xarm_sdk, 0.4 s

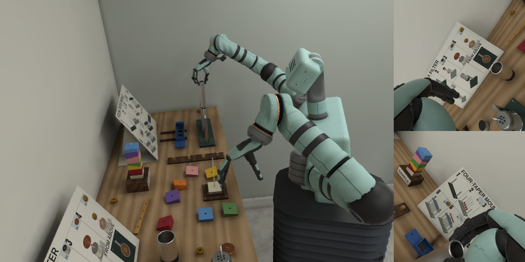R 566 -345 1196, 2 1 -100, 89 45 2, 19, tips 12 24 104, 21 55 105, 6 56 105. L 247 420 1222, -9 20 -98, -93 -37 1, 81, tips 13 10 103, 18 -89 104, 3 -90 105. Base. Camera 120 1108 1748, 28 -83 -47, -96 -28 -9
right.set_servo_cartesian([565.5, -345.4, 1195.5, 179.0, 0.1, 116.5])
right.set_gripper_position(198)
right.move_thumb(11.7, 23.9, 104.2)
right.move_index(20.8, 54.9, 105.4)
right.move_middle(6.0, 55.7, 105.0)
left.set_servo_cartesian([247.1, 420.0, 1222.3, 179.4, 12.3, -68.6])
left.set_gripper_position(850)
left.move_thumb(12.7, 10.3, 103.3)
left.move_index(17.8, -89.0, 104.3)
left.move_middle(3.4, -89.5, 105.2)
base.move(0.0, 0.0, 0.0)

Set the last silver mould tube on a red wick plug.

right.set_servo_cartesian([565.4, -346.3, 1122.6, 179.1, 0.0, 116.5])
right.set_gripper_position(42)
right.move_thumb(15.6, 43.9, 97.2)
right.move_index(18.5, 43.7, 101.7)
right.move_middle(5.5, 45.9, 100.9)
left.set_servo_cartesian([247.4, 419.8, 1222.4, 179.5, 12.3, -68.6])
